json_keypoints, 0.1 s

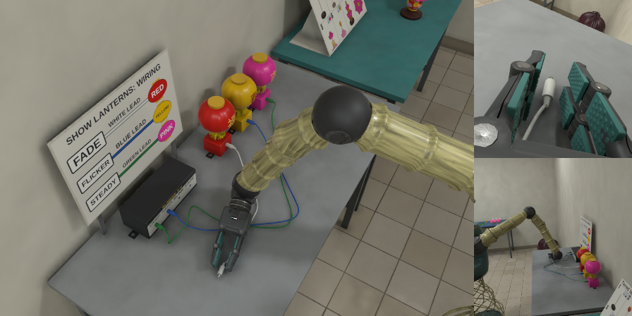R 785 -243 30, 30 90 -32, 95 -32 0, 30. Base. Camera 764 368 1142, -2 -66 -75, -100 1 1
{"arm": {"points": [748.7, -350.5, 67.9, 761.5, -234.9, 29.5, 808.5, -250.7, 29.6]}, "base": [0.0, 0.0, 0.000]}

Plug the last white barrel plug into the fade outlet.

{"arm": {"points": [748.9, -350.8, 67.5, 766.0, -236.6, 29.2, 804.4, -249.5, 29.2]}}
